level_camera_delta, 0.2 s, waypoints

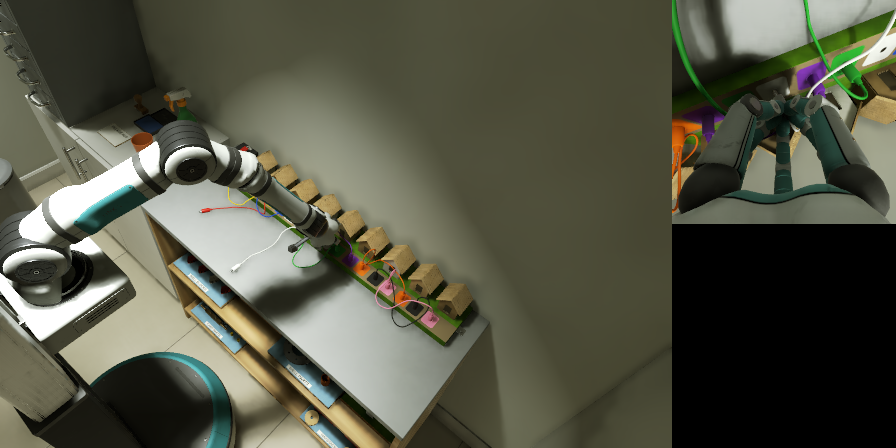R 34 1136 905, 20 84 50, 29 -54 79, 9, tips 0 -11 145, 11 -4 144, 9 10 145, -9 10 145, -10 -3 144. Base. Camera 1203, 4 77 64, 100 -6 0

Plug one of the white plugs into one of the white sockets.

R501502501505500497491t500501499i498501499m496498498r503497498l501500499 B500500500
